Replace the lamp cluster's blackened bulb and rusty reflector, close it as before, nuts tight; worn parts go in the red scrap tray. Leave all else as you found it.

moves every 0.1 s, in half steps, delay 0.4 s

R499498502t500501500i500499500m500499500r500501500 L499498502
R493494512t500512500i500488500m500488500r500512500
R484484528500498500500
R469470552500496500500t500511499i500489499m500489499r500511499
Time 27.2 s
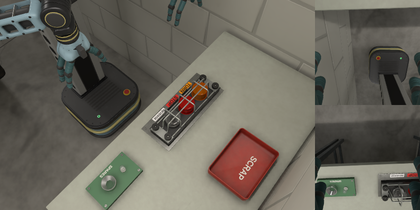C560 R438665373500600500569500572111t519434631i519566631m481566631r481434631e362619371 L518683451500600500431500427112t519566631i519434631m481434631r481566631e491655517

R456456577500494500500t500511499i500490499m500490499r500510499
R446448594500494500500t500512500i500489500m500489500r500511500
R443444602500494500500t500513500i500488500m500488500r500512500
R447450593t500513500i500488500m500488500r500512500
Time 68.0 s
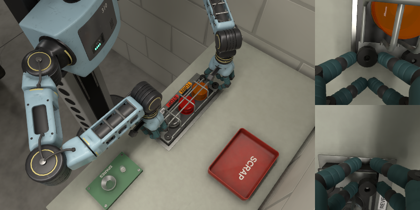C560 R487720347500600500422500562014t519483630i519513629m481519631r481480631e427666299 L549720396500600500421500562024t519519631i519479631m481492628r481508628e528659470

R499498519500610500500t500501500i500499500m500498500r500502500 L497498483500608500500t500500499m500499500r500501500
R500498510500560500500t500503499i500495498m500493498r500506498 Lt500496498i500508497m500506498r500494498
R498500499500484500500t500506497i500490496m500488496r500511496 L499498504498486499500t500493497i500513495m500512495r500489495
R497500488500418500500t500508497i500487495m500484494r500515494 L500498517498418499500t500490497i500515494m500513495r500487495
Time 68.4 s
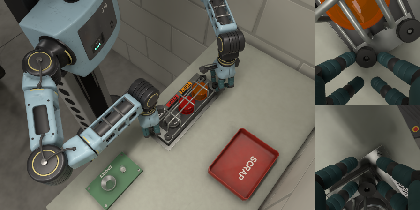C560 R485720350500600500486500599020t519481631i519518631m481520631r481480631e428667299 L551720393500600500486500599024t519519631i519479631m481487630r481513630e527659466

R500500480500372500500 L497498525500372500500i500514495
R504498478500352500500t500503499r500514495 L494498525500352500500e503498520
R508498479500350500500i500498499e495488496 L489498525500348500500i500515495e500496520
R510498483498356499500 L486498522500354500500t500494498i500512496m500505498r500495498e502494521
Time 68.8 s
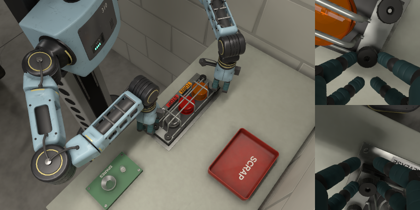C560 R485720352500600500528500596011t519485630i519513629m481519631r481481631e429668300 L550720391500600500529500596021t519518630i519481631m481491629r481510629e527659464

R508498489498392499500t500498500i500503501m500489496r500510496 L488498516500392500500t500497499i500504499m500502499r500498499
Rt500492502i500511503m500497499r500503499 Lt500501500i500499500m500499500r500501500
R496498505500516500500t500488503i500516504m500503500r500497500 L502498501500516500500t500503500i500497500m500497500r500503500
R491498513500582500500i500515503m500504500r500497500 L508498493500582500500t500504500i500496500m500496500r500504500
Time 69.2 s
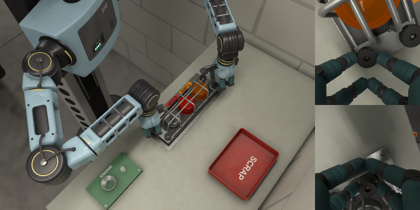C560 R485720348500600500455500589000t519490628i519505627m481518631r481482631e427667299 L550720395500600500455500589020t518517630i519481631m481494628r481506628e528659468

R486498519500628500500m500504500r500497500 L511500485500628500500
R488498523500648500500t500504500i500498501m500496500r500504500e508504503 L510500480500648500500t500497501i500505500m500494503r500506503e497502470
R492500524500650500500i500497501e514504505 L504500478500652500500t500497501i500505500e497498470
R497500525500644500500t500505500e518504506 L501498478500646500500t500496500i500505500e495496474
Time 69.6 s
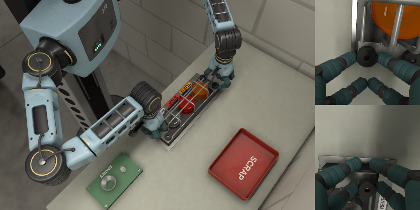C560 R486720347500600500422500562013t519483630i519513629m481519631r481480631e427666299 L549720396500600500421500562024t518519630i519479631m481492628r481508628e528658470

R499500519500608500500t500501500i500499500m500498500r500502500 L496500485500608500500t500499499i500503499m500500501r500501500
Rt500503499i500495498m500493498r500506498 Lt500495498i500508497m500506498r500494498
R498498499500484500500t500506498i500489496m500488496r500512496 L498500506500484500500t500492497i500514495m500512495r500488495
R497498488500418500500t500507497i500487495m500485494r500515495 L500498517500418500500t500491497i500515494m500513494r500487495
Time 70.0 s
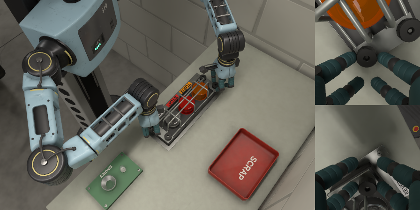C560 R485720350500600500486500599020t519482631i519518631m481520631r481480631e428667299 L551720393500600500486500599024t518519631i519479631m481487630r481513630e527659466

R500498480500372500500i500491496m500485494 L498498523500372500500t500491497i500516495e503500517
R504498478500352500500r500513495 L494498525500352500500e501500526
R508498479500350500500i500499500 L489498525500348500500e501498526
R510498483500356500500 L486498522500356500500t500493498i500512496m500505498r500495498e502498521
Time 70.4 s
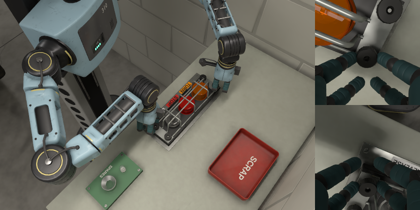C560 R485720352500600500529500596011t519486630i519514630m481519631r481481631e429668300 L551720391500600500529500596021t519518630i519481631m481491629r481509629e527659464

R508498489500392500500t500498500i500503501m500489496r500510496 L488498516500392500500t500497499i500505498m500502499r500498499
R505498496t500492502i500510503m500497499r500502499 Lt500501500i500499500m500499500r500501500
R496498505498514499500t500488503i500515504m500503500r500497500 L500498500500516500500t500503500i500497500m500497500r500503500
R491498513498582499500i500514503m500505500r500497500 L508498493500582500500t500504500i500496500m500496500r500504500
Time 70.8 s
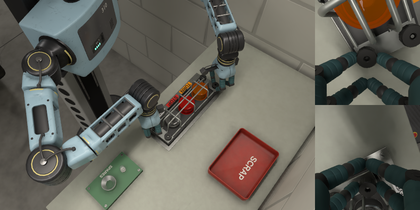C560 R485720348500600500455500589000t519491628i519506626m481518631r481482631e427666299 L550720395500600500455500589020t518517630i519481631m481494628r481506628e528659468

R486498519498628499500t500494501i500509502r500497500 L511498485500628500500
R488500523500648500500t500504500i500497501m500496500r500504500 L509500482500648500500t500497501i500505500m500494503r500506503e497502473
R492500524500652500500t500504500i500497501m500495500 L504500478500650500500t500496501i500505500e498494469
R497500525500646500500t500504500i500496500r500505500e516506505 L501500478500644500500i500505500
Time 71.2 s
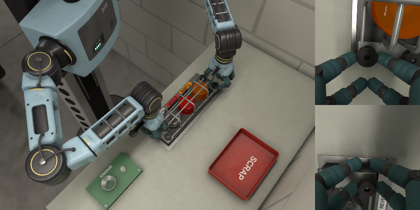C560 R486720347500600500421500562013t519484630i519513629m481519631r481480631e427666299 L549720396500600500422500562024t518519631i519479631m481492628r481508628e528658470

R499500519500608500500t500500499m500498499r500502499 L497498483500608500500t500499499i500503499m500499500r500501500
Rt500503499i500494498m500493498r500507498 Lt500495498i500508497m500506498r500494498
R498498499500484500500t500506498i500489496m500488496r500512496 L496498505498486499500t500492497i500514495m500512496r500488496
R497498488500418500500t500508498i500487495m500485495r500515495 L498498516498418499500t500491497i500515494m500513495r500488495
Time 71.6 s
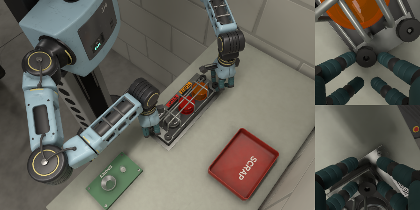C560 R485720350500600500486500599019t519482631i519518631m481520631r481480631e428667300 L551720393500600500486500599024t518519631i519479632m481487630r481513630e527659466

R500498480500372500500i500491496m500485494 L497498525500372500500t500490497i500516495r500491496
R501498478500352500500 L494498525500352500500r500493497
R507498480500348500500t500500499i500499499 L489498525500348500500
R510498483500356500500 L486498522500356500500i500516494e502496521
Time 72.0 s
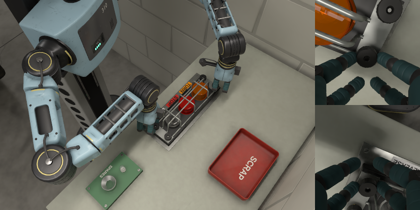C560 R485720352500600500529500596011t519486630i519513630m481519631r481482631e429668300 L551720391500600500529500596021t518518631i519481631m481491629r481509629e527658464

R508498489500394500500m500486495e501490498 L488498516500394500500e502496514
R504498495500440500500 L493498510500440500500
R500498500
hold
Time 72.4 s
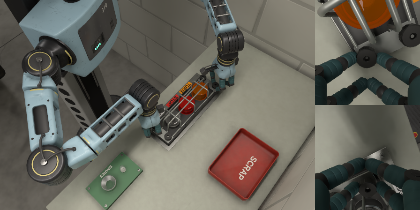C560 R485720348500600500455500589000t519490628i519505626m481518631r481482631e427667299 L550720395500600500455500589020t518517631i519481631m481494628r481506628e528659468

hold
hold
R499498502500496500500t500500501i500501501m500487496r500513495 L498498503500498500500t500495498i500509497m500504498r500497498
R498498503500502500500t500495502i500507503m500493498r500507497 L499498502500502500500t500499500i500501500m500501500r500499500
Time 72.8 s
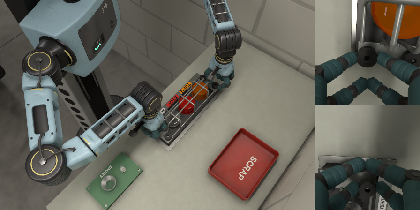C560 R487720347500600500419500559000t519490628i519505626m481518631r481482631e427666299 L549720396500600500419500559020t518517631i519481631m481494628r481506628e528658470

R492498507500544500500t500490503i500514505m500501500r500499500 L504498498500544500500t500502500i500498500m500498500r500502500
R488498513500594500500t500489502i500516504m500504500r500496500 L509498492500594500500t500504500i500496500m500496500r500504500
R486498519500632500500m500505500 L511498485500632500500t500505500i500496500m500495500r500505500e499498474
R488498523500648500500t500503501i500499501m500501500r500501500 L508498479500648500500t500495500i500501500m500493503r500507503
R494500525500650500500t500504500i500494499m500494499r500506499 L504498478500650500500t500495499i500508498m500500501r500500501
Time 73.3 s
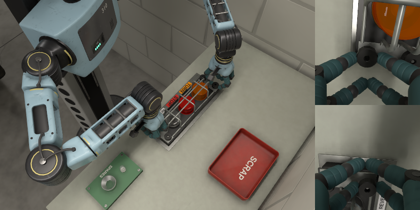C560 R487720347500600500419500558001t519489629i519506627m481518631r481481631e427665299 L549720396500600500419500558021t518518631i519481631m481494628r481507628e528658470

R497500525500642500500t500507498i500488497m500488497r500512497 L501500478500642500500t500492497i500514496m500507498r500493498
R500500517500604500500t500503500i500498500m500495500r500501500 L498500486500604500500t500499500i500502500m500499501r500501501
R500498510500554500500t500502500i500498500m500496499r500504499 L499500494500554500500t500496499i500506498m500502499r500498499
R500498497500478500500t500504499i500495498m500491497r500509497e498492499 L498498506498478499500t500492498i500511496m500505498r500495498e502496504
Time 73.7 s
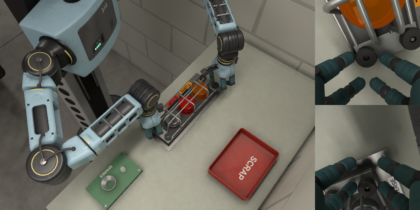C560 R485720349500600500467500594024t519479631i519520631m481522631r481478631e427667299 L550720394500600500467500594028t518521631i519477631m481489629r481512629e527658467

R498500486500412500500t500507497i500489496m500485495r500515495 L500498517498412499500t500490497i500515495m500509496r500491496
R500498480500368500500m500486495 L498498523498368499500
R504498478500352500500i500494498 L494498525500352500500i500515495m500506498r500494498e503498520
R508498479500350500500i500498499r500513495e495490496 L489498525499350502500e500498520
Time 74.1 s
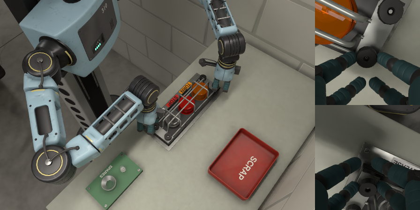C560 R485720352500600500531500595011t519485630i519513630m481519631r481481631e429669300 L550720391500600500531500595022t518518631i519480631m481490629r481510629e527659464

R512498484500358500500t500501500e500488497 L487498521499358502500t500493498i500511496m500505498r500496498e503496520
R510498490498394499500t500498501i500503501m500490497r500509497 L488500516500394500500t500497499i500504499m500501499r500499499
R504498498498446499500t500492502i500511503m500498499r500502499 L493500510500446500500t500501500i500499500m500499500r500501500
R495500506498522499500t500488503i500517504m500503500r500496500 L503500500500522500500t500503500i500496500m500497500r500503500
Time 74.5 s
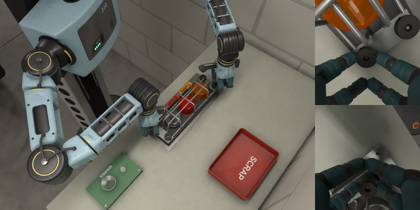C560 R485720349500600500473500596000t519491628i519504627m481519631r481482631e427667299 L550720394501600500473500596020t518517631i519480631m481494628r481506628e527659467

R489500515500588500500t500490502m500504500r500496500 L509500492500588500500t500504500i500495500m500495500r500504500
R487500521500632500500t500494501 L511500485500632500500m500496500r500504500
R488498523500648500500t500505500i500497500m500496500r500504500 L509498482500648500500t500495500i500505500m500494503r500506503e497500473
R492498524500650500500t500505500i500495500 L504498478500650500500t500495500i500505500e497498470
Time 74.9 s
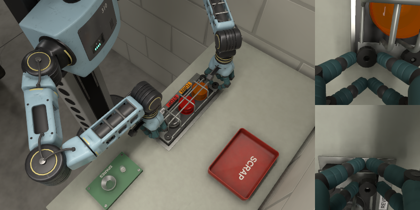C560 R487720347500600500420500560003t519488629i519508628m481519631r481481631e427665299 L549720396500600500420500560022t518518631i519480631m481493628r481507628e528658470

R495498524501642498500t500505500 L499498477500642500500t500495500e496494475
R499500519501604498500t500501500i500499500m500499500r500501500 L496500485500604500500t500499499m500501500r500500501
R500500510500554500500t500503499i500495498m500494498r500507498 L498498493500554500500t500495498i500508498m500507498r500494498
R500498497500478500500t500506497i500491496m500488496r500512496 L499498504500478500500t500492497i500513496m500512495r500488495
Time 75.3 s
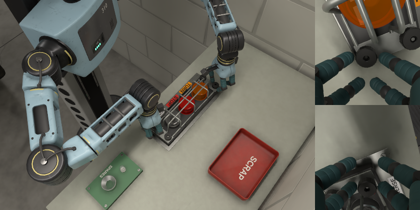C560 R485720349500600500467500594024t519480631i519520631m481521631r481478631e428667299 L550720394500600500467500594028t518520631i519476631m481488629r481512629e527659468

R498498486500412500500t500508497i500488495m500485495r500515495 L501498516500412500500t500491497i500515495m500512495r500487495
R501498478500368500500m500485494 L498498523498368499500i500513496m500507497r500492497
R505498476500350500500r500514495e491486496 L494498525500352500500t500492498i500511496m500503499r500497499e499498524
R510498480500348500500m500486495e495486496 L489498525500350500500t500491497i500512495m500504498r500496498e502496524
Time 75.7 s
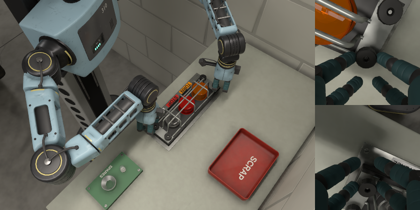C560 R485720352500600500530500595014t519484631i519515631m481519631r481481631e429668300 L550720391500600500531500595022t518517631i519479631m481487630r481513631e527658464

R513498482498356499500t500487503i500517504m500504500r500496500e498488499 L487498521500358500500t500493498i500510497e504496518
R511498488498394499500t500486503m500505500r500495500e503494500 L489498515500394500500t500498499i500503499m500501499r500499499e499500512
R505498496498446499500m500506500 L494498508500446500500t500501500i500499500m500499500r500501500
R495500506500522500500m500503500 L503498500500522500500t500503500i500497500m500497500r500503500
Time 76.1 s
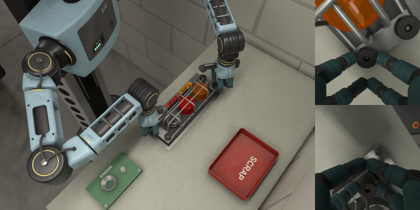C560 R485720349500600500473500596000t519491628i519505627m481518631r481482631e427667299 L550720394500600500473500596020t518517631i519480631m481494628r481506628e527659467

R488500513500588500500i500503501m500501500 L510500493500588500500t500504500i500495500m500495500r500505500
R486500519500630500500m500499500r500501500 L511500485500632500500e498498479
R489498522500648500500t500505500i500496500m500495500r500505500 L507500480500648500500t500495500i500505500m500494503r500506503
R494498525500650500500e515504503 L504498478500650500500t500495500i500505500
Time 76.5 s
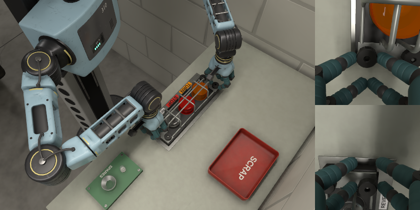C560 R487720347500600500420500560024t519479631i519520630m481522631r481478631e427666299 L549720396500600500420500560022t518518631i519480631m481493628r481507628e528658470

R498498523500642500500t500505500i500495500m500495500r500505500e516504505 L500498480500642500500t500495500i500505500
R499500519500604500500t500504500i500496500m500498500r500502500 L498498486500604500500t500499500i500502500
R500500510500554500500t500502499i500498499m500497499r500504499 L498498493500554500500t500495498i500507498m500506498r500494498
R497500498500478500500t500504498i500494498m500492497r500509497 L498498506500478500500t500492497i500513496m500511496r500489496
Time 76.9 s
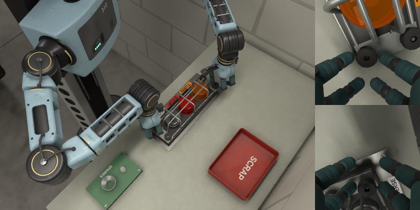C560 R485720349500600500467500594027t519479631i519522631m481522631r481478631e427667299 L550720394500600500467500595028t518521631i519477631m481488629r481512629e527658467

R498498486500412500500t500507497i500489496m500486495r500514495 L498498516498412499500t500490496i500516494m500513494r500487494
R500498480500368500500t500507497i500489496m500485495r500515494 L498498523498368499500m500509496r500491496e502500524
R504498478500352500500 L494498525500352500500i500516494m500506497r500493497e501500526
R507498480500350500500m500486495r500514495 L489498525500350500500t500490497m500506498r500494498e502498521
